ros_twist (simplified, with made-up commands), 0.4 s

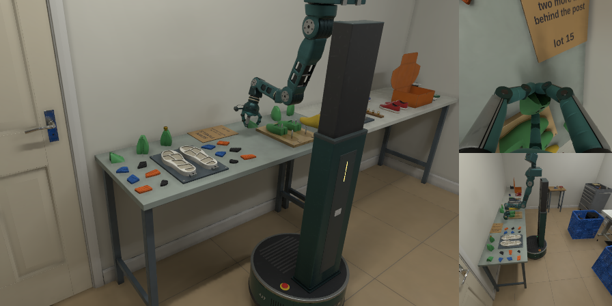R 501 2 76, 39 -10 -91, 61 -72 34, 38, tips 0 -7 152, 5 3 151, -59 34 152. Base. Camera -966 1275 776, 71 -56 -42, -61 -79 3

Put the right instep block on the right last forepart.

twist: {linear: {x: 0.021, y: -0.145, z: 0.035}, angular: {x: -0.21, y: -0.11, z: 1.03}}
gripper: {position: 0.023}
thumb: {thumb_x: 0.000, thumb_y: 0.000, thumb_z: 0.000}
index: {index_x: 0.000, index_y: 0.000, index_z: 0.000}
middle: {middle_x: 0.000, middle_y: 0.000, middle_z: 0.000}
cmd_vel: {linear: {x: 0.000, y: 0.000}, angular: {z: 0.000}}
